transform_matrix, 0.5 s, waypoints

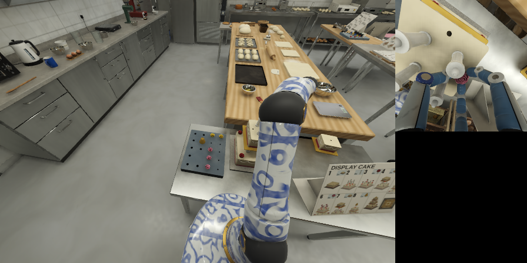R 559 -157 263, 0 1 -100, 4 -100 -1, 26, tips 0 -20 146, 18 10 146, -19 11 146. Base. Camera 16 165 801, 64 12 -76, 18 -98 0
matrix: 0.999 0.035 0.005 0.559 0.035 -0.999 0.006 -0.157 0.005 -0.005 -1.000 0.263; gripper: 0.026; thumb: 0.000 -0.020 0.146; index: 0.018 0.010 0.146; middle: -0.019 0.011 0.146
base: 0.000 0.000 0.000

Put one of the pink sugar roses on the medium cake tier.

matrix: 0.999 0.035 0.004 0.558 0.035 -0.999 0.006 -0.157 0.005 -0.005 -1.000 0.284; gripper: 0.039; thumb: 0.000 -0.027 0.146; index: 0.024 0.014 0.146; middle: -0.025 0.014 0.146
